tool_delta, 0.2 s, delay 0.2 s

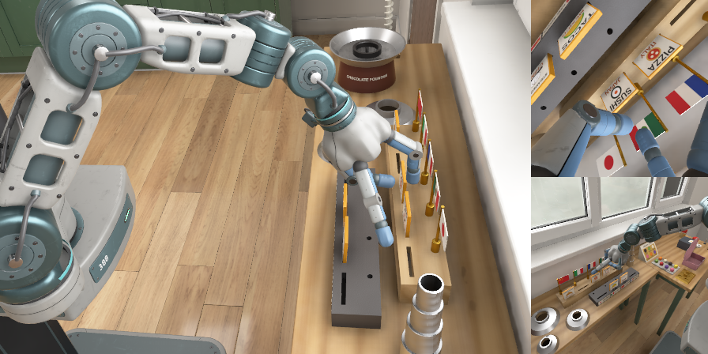R 139 586 646, 47 88 1, 87 -47 -13, 15, tips 0 7 146, 124 0 137, 0 41 157, -129 0 133. Camera 729, -7 65 76, 99 10 0

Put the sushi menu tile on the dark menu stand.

R498498526500500500501t500500500i502500498m500500500r500500500
